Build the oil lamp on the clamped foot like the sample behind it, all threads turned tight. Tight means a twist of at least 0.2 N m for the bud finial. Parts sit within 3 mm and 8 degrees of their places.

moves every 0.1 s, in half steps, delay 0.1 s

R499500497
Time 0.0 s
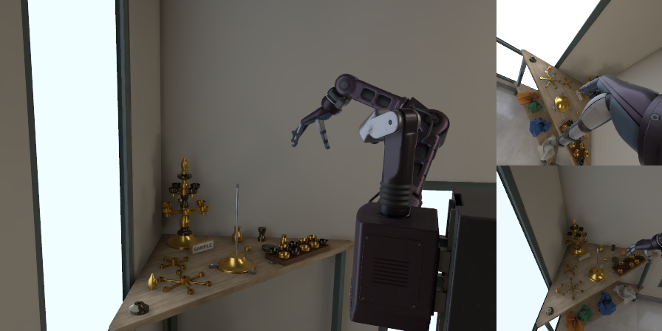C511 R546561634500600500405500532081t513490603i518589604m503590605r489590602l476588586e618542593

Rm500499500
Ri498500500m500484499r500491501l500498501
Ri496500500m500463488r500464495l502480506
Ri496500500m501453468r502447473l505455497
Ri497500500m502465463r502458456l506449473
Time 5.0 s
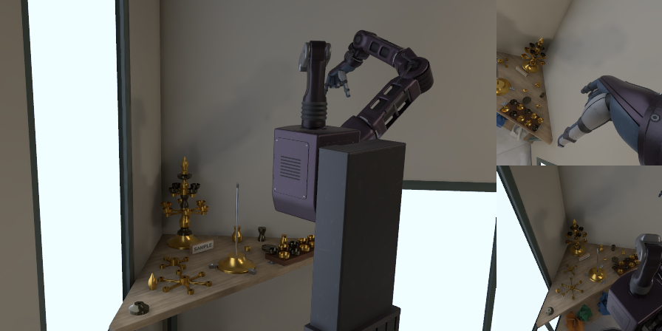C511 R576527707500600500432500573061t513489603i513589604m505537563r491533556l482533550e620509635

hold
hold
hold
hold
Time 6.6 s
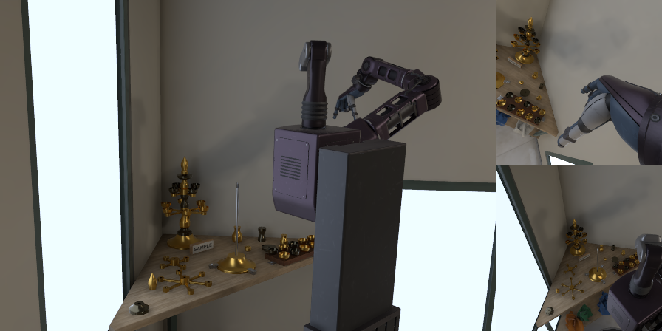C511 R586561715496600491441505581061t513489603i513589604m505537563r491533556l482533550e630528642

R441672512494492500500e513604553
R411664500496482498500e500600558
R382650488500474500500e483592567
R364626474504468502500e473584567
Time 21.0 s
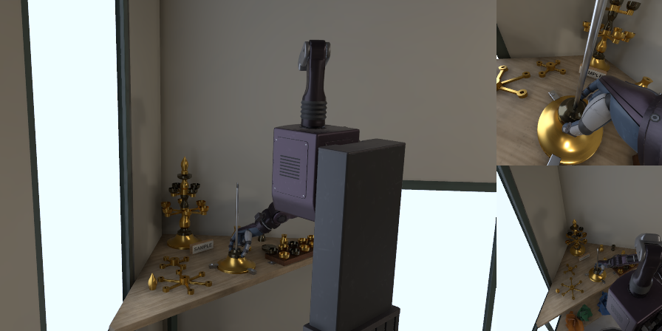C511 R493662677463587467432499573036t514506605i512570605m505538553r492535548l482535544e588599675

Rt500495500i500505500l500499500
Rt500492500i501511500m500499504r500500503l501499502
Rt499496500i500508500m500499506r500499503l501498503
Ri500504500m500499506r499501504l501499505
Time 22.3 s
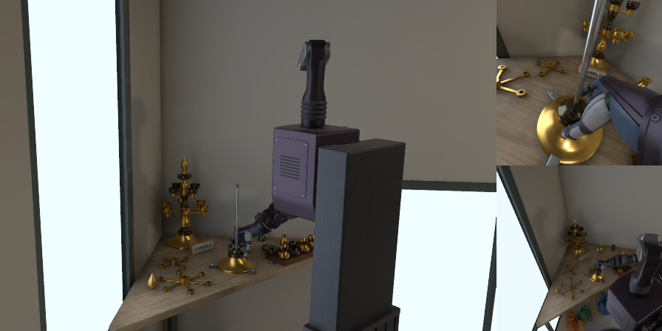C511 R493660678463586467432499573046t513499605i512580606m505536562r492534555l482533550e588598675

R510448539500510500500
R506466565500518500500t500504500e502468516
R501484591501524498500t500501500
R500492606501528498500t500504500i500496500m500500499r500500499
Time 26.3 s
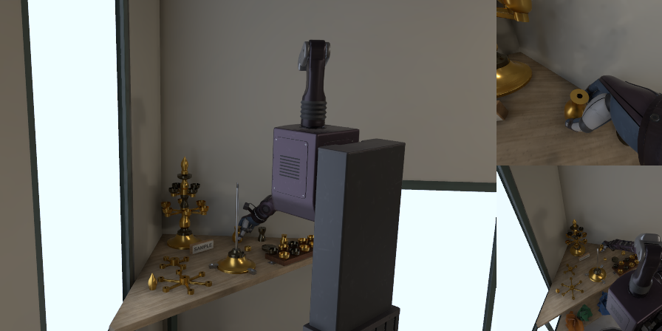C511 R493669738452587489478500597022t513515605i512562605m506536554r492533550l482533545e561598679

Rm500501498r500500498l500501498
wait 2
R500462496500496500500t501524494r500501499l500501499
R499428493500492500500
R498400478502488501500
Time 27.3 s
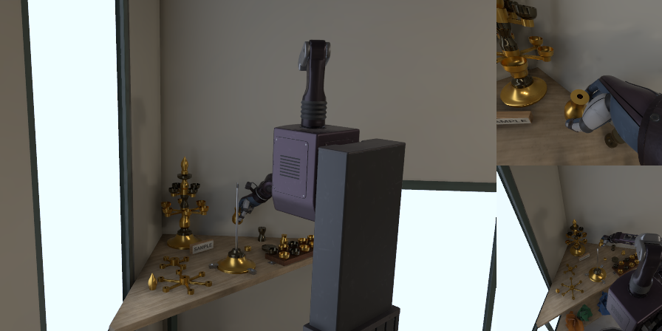C511 R492643728453587484468500595023t512515605i512562605m506537553r491535547l482535543e578586684

R491400427500490500500e543458505
R492400430498490499500
R492398430498488499500
R493400428498488499500
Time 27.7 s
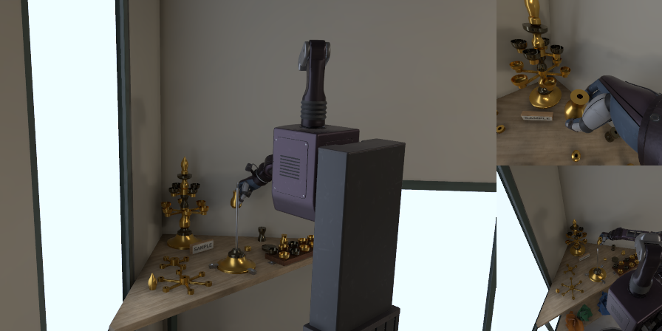C511 R491623715454587481462500592023t512515605i512562605m506537553r491535547l482535543e585578685

R493400428500488500500
R492400425500488500500
R495404424498486499500
R499414413498478499500
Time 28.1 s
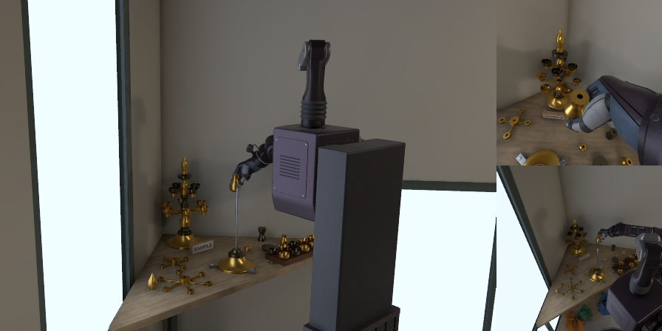C511 R490605701456587478455500589023t512515605i512562605m506537553r491535547l482535543e588572685

R503428404498472499500
R508444402499468502500e516474498
R510460409499468502500e516476498
R509478426498474499500
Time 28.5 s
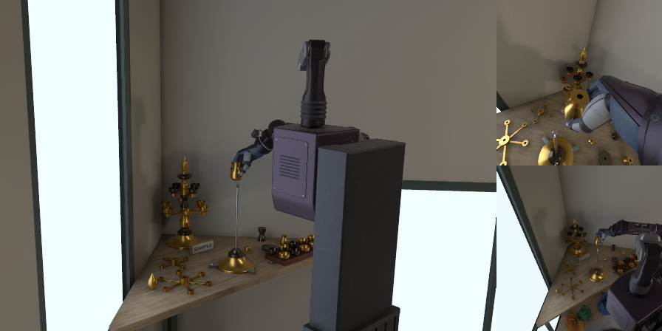C511 R492593683460587470439499579023t512515605i512562605m506537553r491535547l482535543e590567685

R508492445498480499500
R504498469
hold
hold
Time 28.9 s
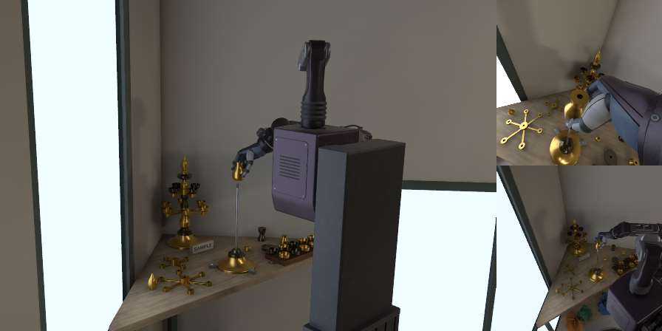C511 R493592676463587466432500574023t512515605i512562605m506537553r491535547l482535543e591566685

hold
hold
R497500497
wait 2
R499500497
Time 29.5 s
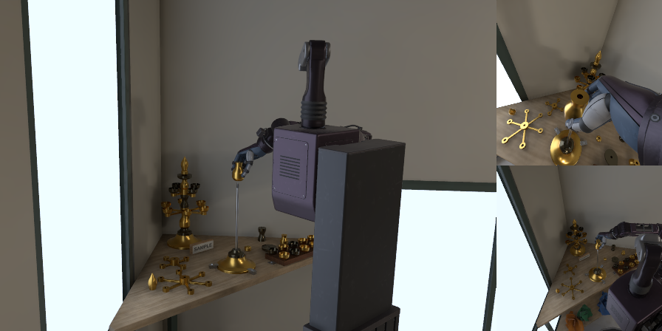C511 R493593676463586466432500574023t512515605i512562605m506537553r491535547l482535543e591566685

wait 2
R499498497
R499502497
R499510497
R501516498
R501516498
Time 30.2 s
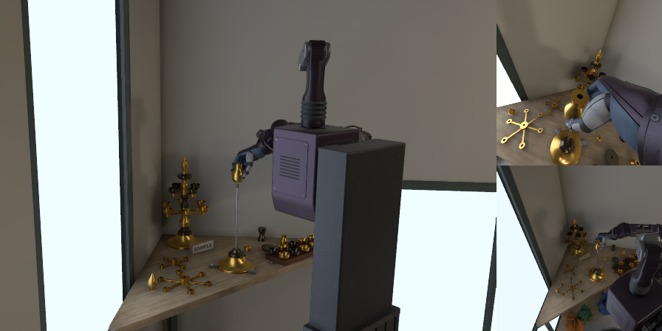C511 R493595676463586466432500574023t512515605i512562605m506537553r491535547l482535543e591567685

R499510497
R499506497
hold
hold
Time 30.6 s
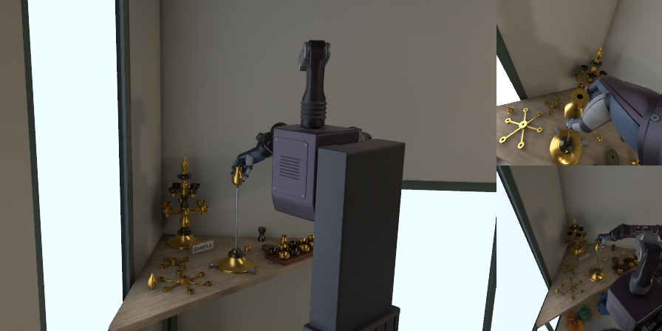C511 R492596677463586466432500574023t512515605i512562605m506537553r491535547l482535543e591568685

hold
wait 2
R502496494
hold
hold
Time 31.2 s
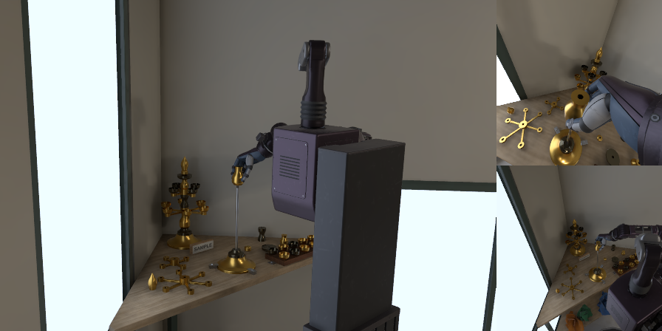C511 R493596677463586466432500574023t511515605i512562605m506537553r491535547l482535543e591568685

hold
R500516496
R500538496
R500566496
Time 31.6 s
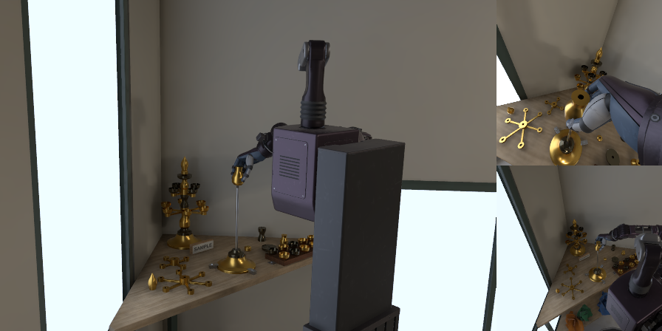C511 R492598677463586466432500574023t511515605i512562605m506537553r491535547l482535543e591569684

R502584496
R502600496
R502608496
R502610496
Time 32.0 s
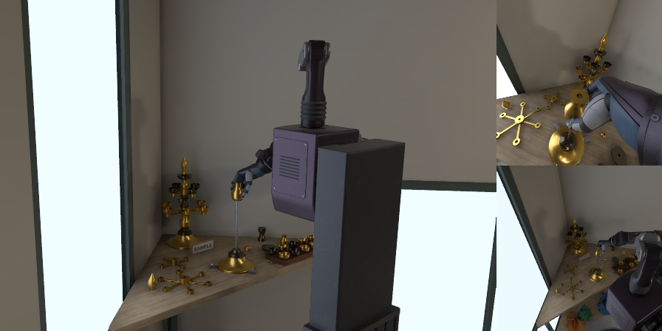C511 R492618677463586466432500573022t512515605i512563605m506537553r491535547l482535543e592577683

R502610496
R502610496
R502610496e488546486
R502598496
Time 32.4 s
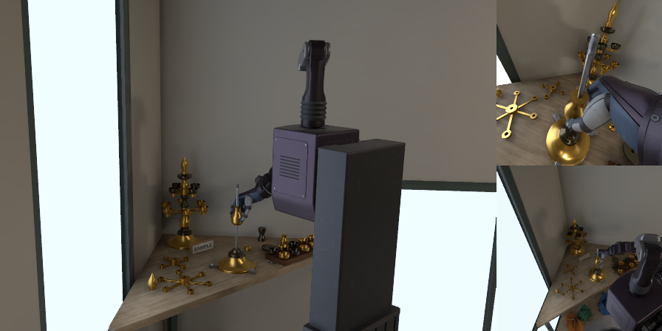C511 R492636677463586466432500573022t512515605i512563605m506537553r491535547l482535543e590586680

R502582496
R502560496
R502544496
R502522496t503523493r500501500
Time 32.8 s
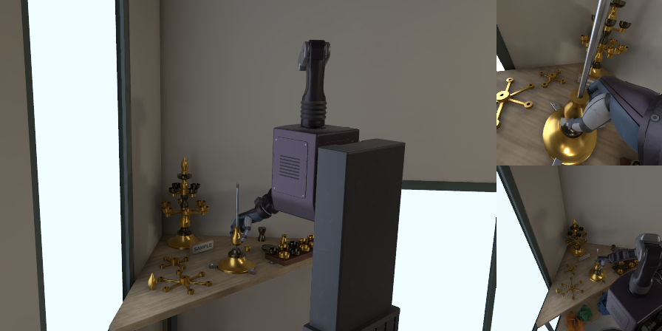C511 R492652677463586466432500573022t512515605i512563605m506537553r491535547l482535543e588592678

hold
hold
hold
R500500496t502519495i503479496
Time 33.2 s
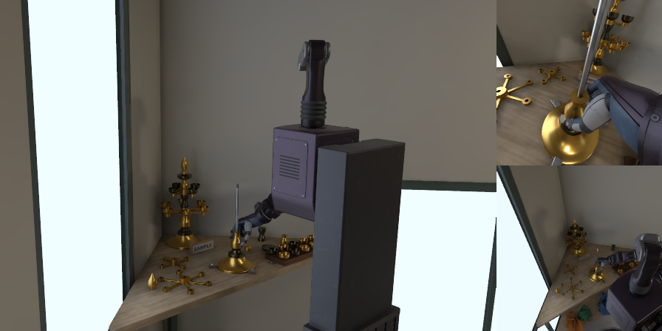C511 R493653677463587466432500573022t513515604i512563605m506537553r491536547l482535543e588593678

Rt501512499i502493500m500497509
Rt501497502i504508502m499506533r500500501l500500501
Rt501483502i503520500m499534549r500499503
Rt500478500i505520499m499548542r500497506l501498504
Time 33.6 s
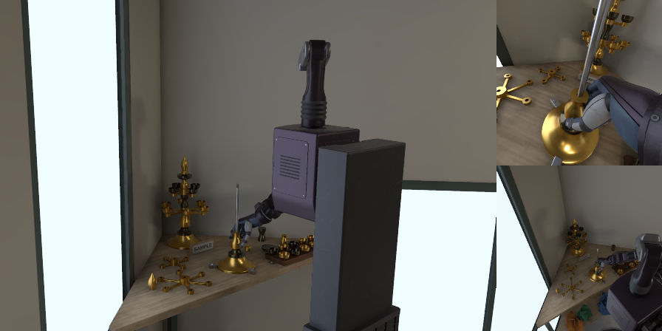C511 R494652677463587467433500574033t513511606i515573608m504539583r491536548l482535543e589593678

R493504491t500481498i504515497m501546523r500498506l500499504
Rt500488497i504508498m501542513l500499503
Rm501524501r500501503
Rr500500502l500500501
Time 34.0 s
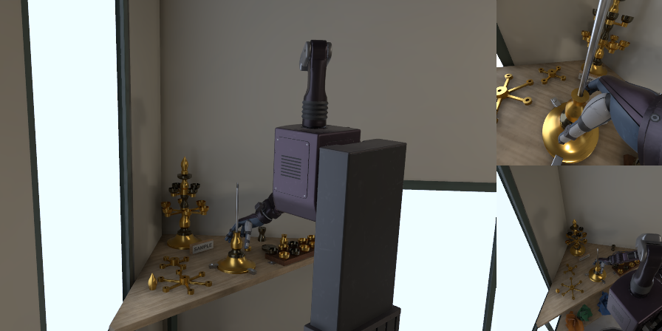C511 R492653676463587466432500573081t513491604i520589604m505587605r491534554l482533547e588594678

Rm500503500l500500501
Rl500500501
R502484501t500516501i500488501m500487500l501499502
R505458504
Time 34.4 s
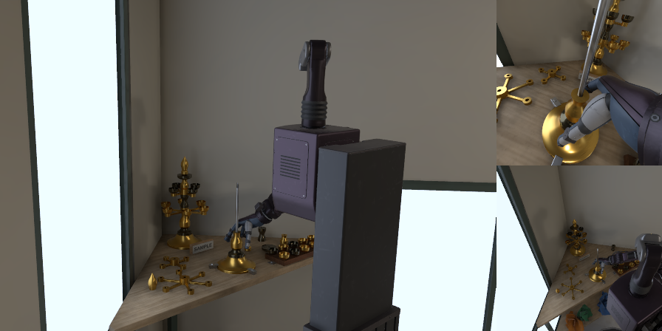C511 R493651677463586466432500573072t513498605i520582606m505583605r492533556l482533549e589593678

R508426508t500514500i500488500m500489500
R510404508t499505500i500489500m500488500
R508390506t499505500i500495500m500495500
R508386506i500495500m500495500e523434514
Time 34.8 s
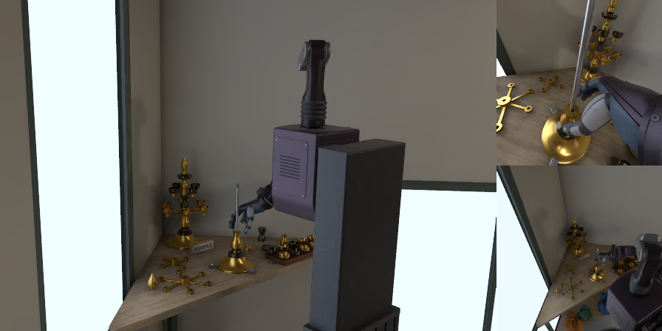C511 R495632678463587466432500574050t512508605i520571605m505572605r492533556l482532550e593583681

R507386505t500505500i500499500m500499500
R507386505t501511499i499496500m500495499r500501498l500501499
R500384500t501503500i500498500m500498500r500501500l500501500
R492386494501500498500t500497500i500499500l500500501
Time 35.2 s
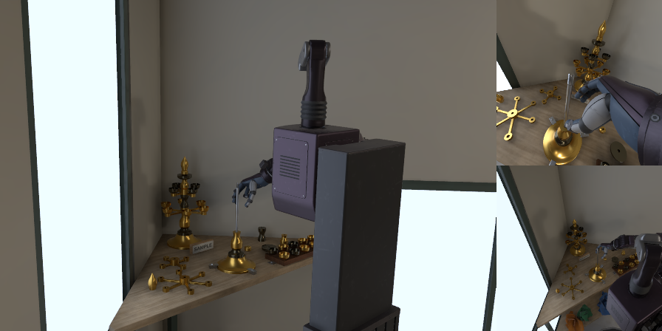C511 R496613679463587466432500574040t513516604i520568605m505568605r492534555l482533549e596572682

R468402478503502497500i500501500r500500501
R439432460504504495500i500501500
R417468444505506493500e388504530
R406500435505508493500e372514523
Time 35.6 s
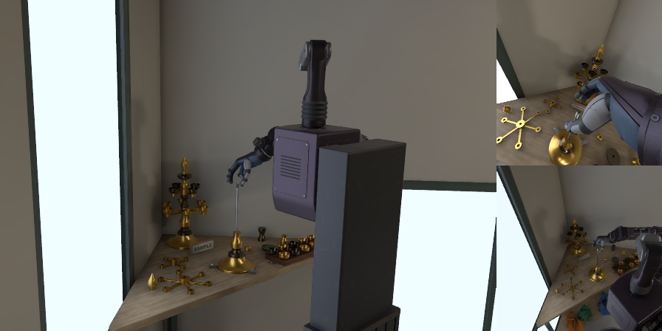C511 R484599672465589470435500576046t512510604i520568605m505569605r492534556l482533550e582570687

R411528433505508493500e375512513
R422552431504506495500e388508504
R440572436505504498500e407514494
R455586442503502499500e428538485
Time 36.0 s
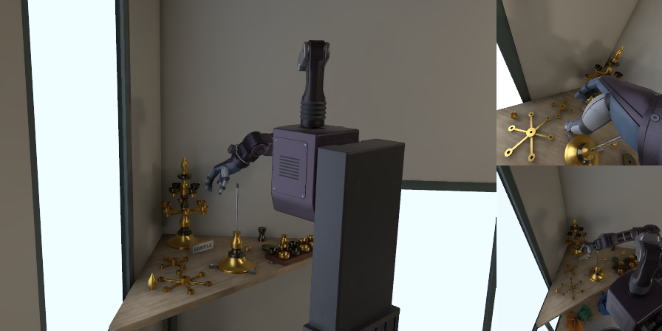C511 R470610659467591474438500578046t512510604i520568605m505569605r492534556l482533550e559572688

R462594445503502499500e439556479
R466598447501502498500e444566473
R466598447503502499500e447568467
R466600447503502499500e449570462
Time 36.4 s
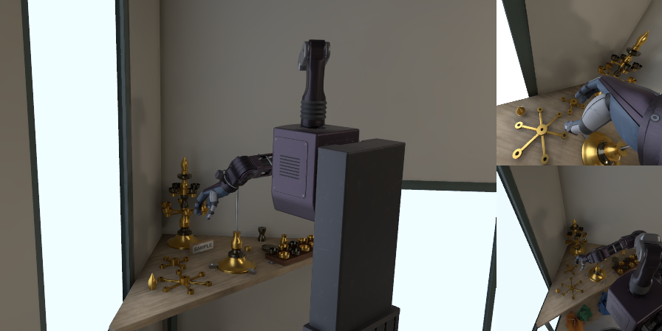C511 R463629650468591475439500579046t512510604i520568605m505569605r492534556l482533550e548584683

R466598447503502499500e453566457
R466598447501502498500e455564451
R469596450501504498500e459562448
R473594456503504499500e465558449
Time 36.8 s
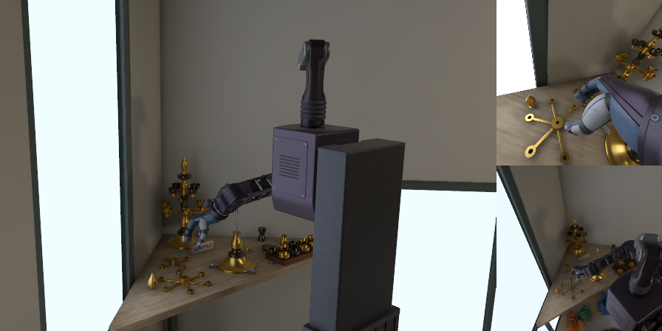C511 R457646641468592476440500580046t512510604i520568605m505569605r492534556l482533550e539597674

R480584470503504497500e474548457
R488570482e484536465
R495546491501502498500
R500522496
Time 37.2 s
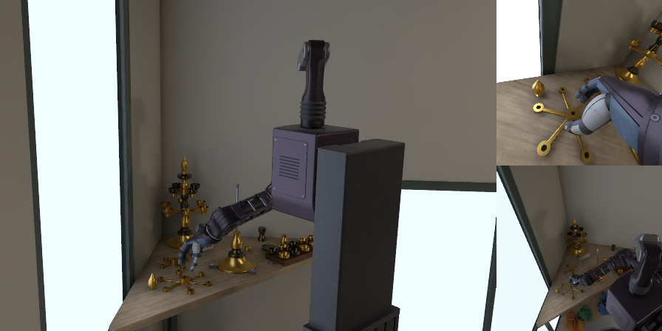C511 R454660637470593478441500581046t512510604i520568605m505569605r492534556l482533550e535604667

R501506498
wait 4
R498500499
hold
hold
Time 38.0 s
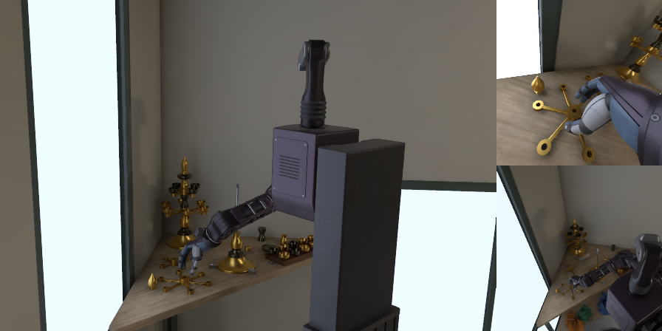C511 R454661637469593478442500581046t512510604i520568605m505569605r492534556l482533550e535605667

hold
R494520508503500499500
R489540517
R489548517
R494538508500502500500t500506500i500494500m500494500
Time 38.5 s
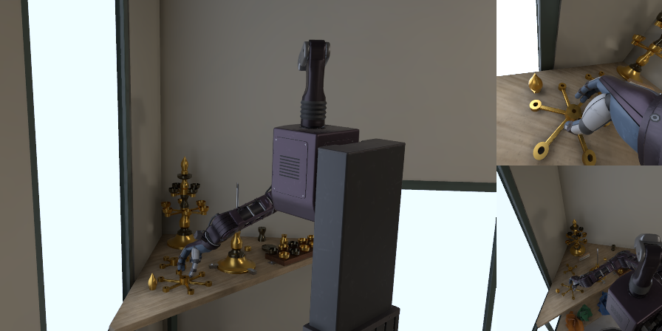C511 R453667640470593479441500581046t512510604i520568605m505569605r492534556l482533550e535607665

R499522502t500512500i500488500m500488500
R500508500t500512500i500488500m500488500
Rt500511500i500488500m500488500
Rt500498500i500499500m500495500
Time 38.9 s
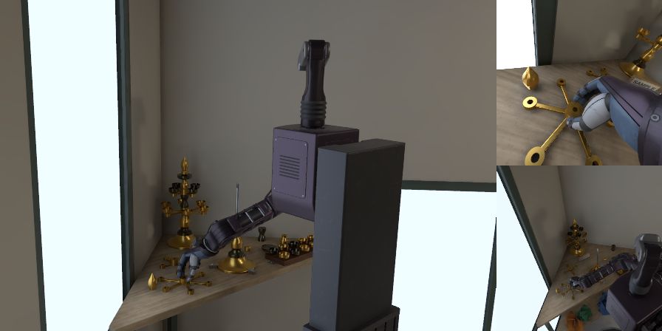C511 R453669641469593479442499582027t512519605i520558606m505558605r492534556l482533550e535608664

Rt500505499i499496499m500498499
Rt501517495i498491497m500494497r500500498l500500498
R502504496t503529490i498486495m499489495l501500498
Rt503531489i498484495m499487495r500500497l501500498
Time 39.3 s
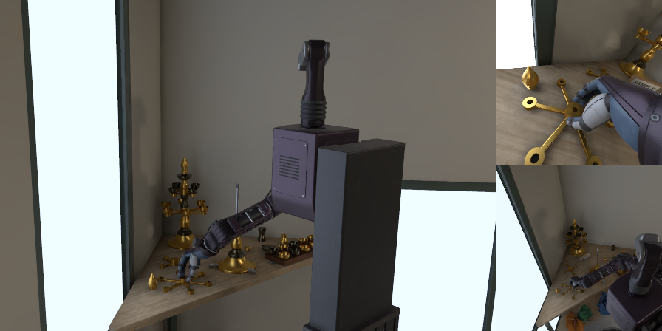C511 R452669640469593479442499582025t513519605i520556606m505556605r492534555l482533549e535608664

Rt503530489i498484495l501500498
R501484498m500487495r500500498e496488509
R501452498r500500498l500500498e496474520
R500416500m500486495r500500498l500500498e498460532
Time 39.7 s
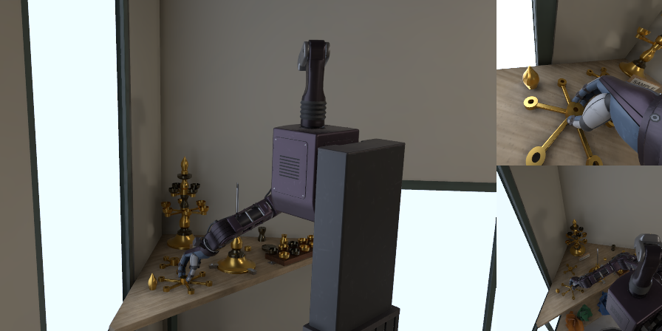C511 R452666640470593479442500582023t512520604i520556606m505556605r492534552l483533547e535606665

R505392504e501452539
R512382514r500500498l500501498e508444544
R522384526e517440548
R530388538500502500500e527434550
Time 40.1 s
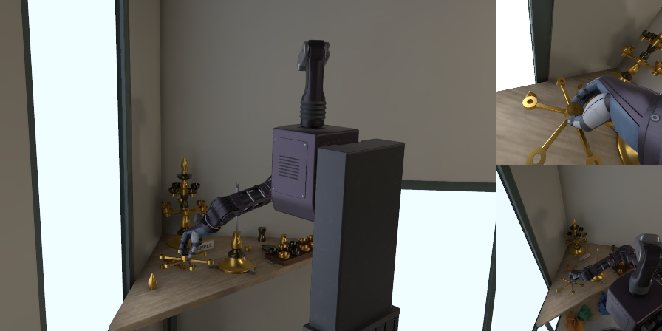C511 R455645643470593479442500582023t512520604i520556606m506556605r492534550l482534544e536596673

R537394548m499486494r500501498l500501499e529412555
R538396550500502500500e529386555
R539398553500502500500e533370551
R539398553e540364540
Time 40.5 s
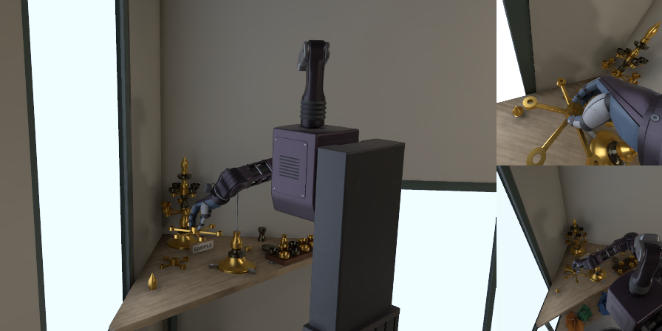C511 R463623655469593479444499583023t512520604i520555606m506556605r492535548l482535543e542576684

R539398553501502498500e551384530
R540398551501504498500e560414523
R540398551t505530489r500501499l500501499
R546402551500504500500e578442511
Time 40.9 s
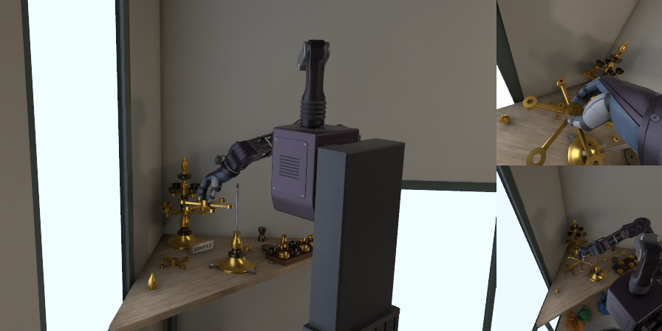C511 R469606664469593480445500584023t512520605i520555606m505556605r492535548l482535543e553558689

R557412550500506500500e585448505
R573432543500510500500e591460499
R588458534500514500500
R585480524500516500500
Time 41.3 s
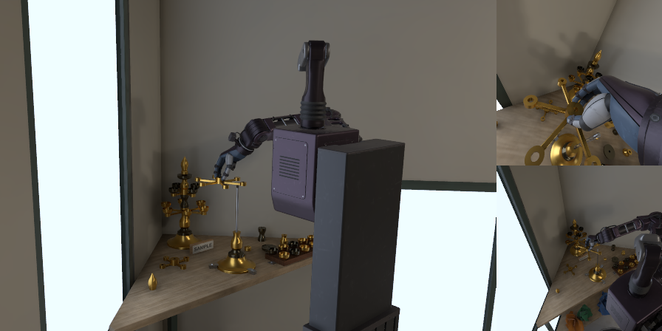C511 R485593674467593482452500588023t513520605i520556606m505556605r492535547l482536542e571550689

R569496516500514500500
R544502508
R519502501
hold
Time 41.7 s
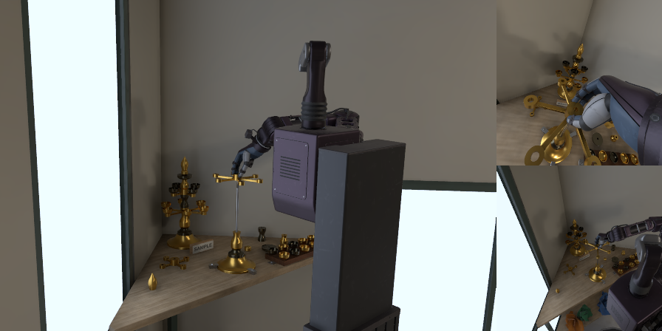C511 R493593676466593484456500590023t513520605i520556606m505556605r492535547l482536542e581552688

hold
hold
R500506500500496500500
R499514502500490500500
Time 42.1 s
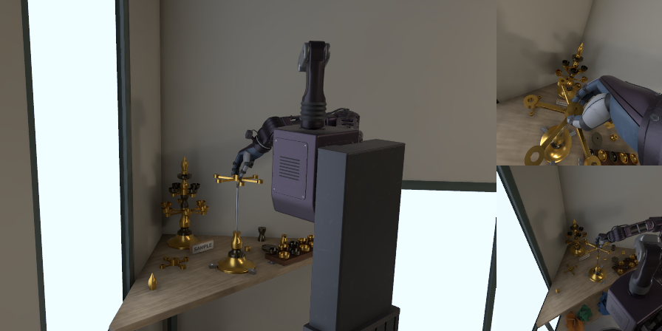C511 R493593676467593483455500589023t513520605i520556606m505556605r492535547l482536542e581552688

R499518502
R498516499
hold
hold
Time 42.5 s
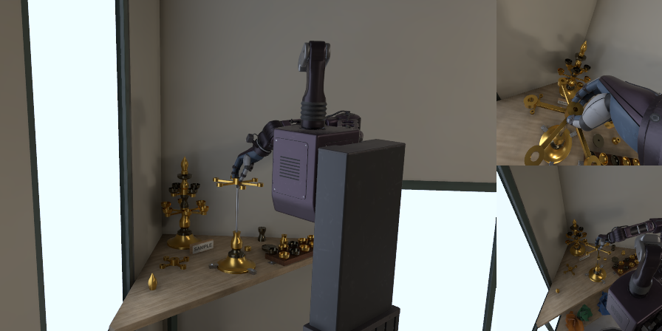C511 R493597677467593482452500588023t513520605i520556606m505556605r492535547l482536542e582554688

hold
hold
hold
hold
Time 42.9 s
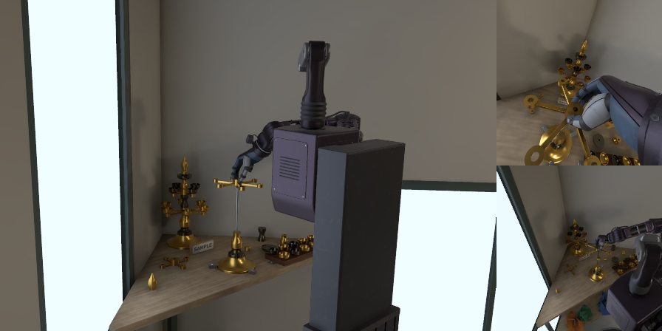C511 R493597677467593482452500588023t513520605i520556606m505556605r492535547l482536542e582554688

hold
R500496494
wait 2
R500514494
R500534494
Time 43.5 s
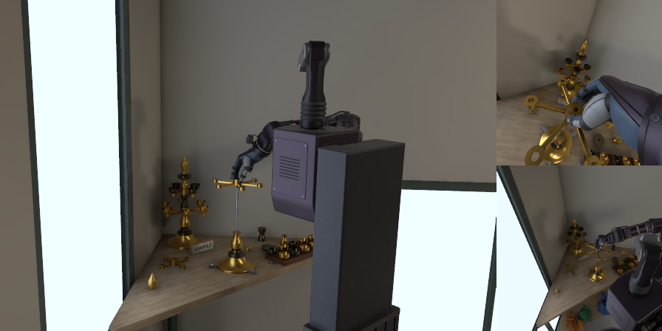C511 R493598677467593482452500588023t513521605i520556606m505556605r492535547l482536542e582554688

R500556494e499524502
R500572496e497530503
R500586494e496538500
R500596494
